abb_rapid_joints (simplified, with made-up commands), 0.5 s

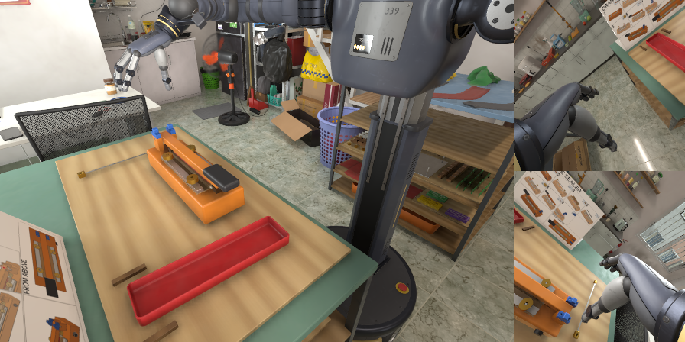R joints 85 80 -82 118 58 -55 41, 546 -356 254, 21 -4 -98, 97 10 21, 96, tips 15 -12 123, 21 106 124, 4 106 125, -13 107 122, -28 104 102. L joints 1 68 25 130 68 -92 29, 418 386 270, 0 0 -100, -100 0 0, 96, tips 15 12 123, 21 -106 124, 4 -106 125, -13 -107 122, -28 -104 102. Torso joints 730. Base. Camera 766 371 441, -51 -67 -54, -78 63 -3
T_ROB_R: MoveAbsJ [85.3,80.0,-82.3,117.7,58.1,-54.8,40.6], v10, fine, tool0;
T_ROB_R: g_MoveTo 96.0;
T_ROB_R: Set_thumb [15.0,-12.1,123.1];
T_ROB_R: Set_index [21.1,105.7,124.2];
T_ROB_R: Set_middle [4.0,106.4,125.3];
T_ROB_R: Set_ring [-12.5,106.8,121.6];
T_ROB_R: Set_little [-28.2,104.4,102.2];
T_ROB_L: MoveAbsJ [1.3,67.9,24.7,130.3,68.1,-92.0,28.6], v10, fine, tool0;
T_ROB_L: g_MoveTo 96.0;
T_ROB_L: Set_thumb [15.0,12.0,123.1];
T_ROB_L: Set_index [21.1,-105.6,124.2];
T_ROB_L: Set_middle [4.0,-106.2,125.3];
T_ROB_L: Set_ring [-12.6,-106.9,121.5];
T_ROB_L: Set_little [-28.2,-104.4,102.2];
Set_torso [729.5];
Set_base [0.0,0.0,0.0];

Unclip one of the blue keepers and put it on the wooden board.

T_ROB_R: MoveAbsJ [89.7,81.1,-86.9,117.5,67.2,-63.3,42.1], v100, fine, tool0;
T_ROB_R: Set_thumb [14.9,-12.0,123.1];
T_ROB_R: Set_index [21.1,105.6,124.3];
T_ROB_R: Set_middle [3.9,106.3,125.3];
T_ROB_R: Set_ring [-12.6,106.7,121.6];
T_ROB_R: Set_little [-28.2,104.3,102.2];
T_ROB_L: MoveAbsJ [1.6,67.8,24.6,130.3,68.1,-92.1,28.6], v10, fine, tool0;
